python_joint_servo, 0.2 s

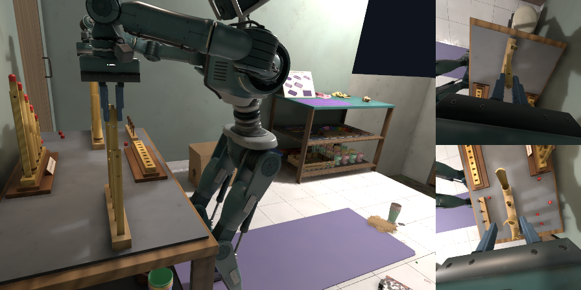R joints 89 49 -66 61 -81 105 -75, 549 -348 308, -1 34 -94, 100 2 0, 49. L joints 104 55 -93 75 -84 101 -69, 523 387 300, 0 0 -100, 100 1 0, 15. Torso joints 430. Base. Camera 563 1011 456, -40 -85 -33, -91 40 8
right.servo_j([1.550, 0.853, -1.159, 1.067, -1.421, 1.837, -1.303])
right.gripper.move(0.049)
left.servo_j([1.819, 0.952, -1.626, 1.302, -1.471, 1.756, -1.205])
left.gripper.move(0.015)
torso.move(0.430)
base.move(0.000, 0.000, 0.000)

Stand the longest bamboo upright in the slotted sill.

left.servo_j([1.823, 0.951, -1.624, 1.299, -1.470, 1.761, -1.205])
left.gripper.move(0.000)
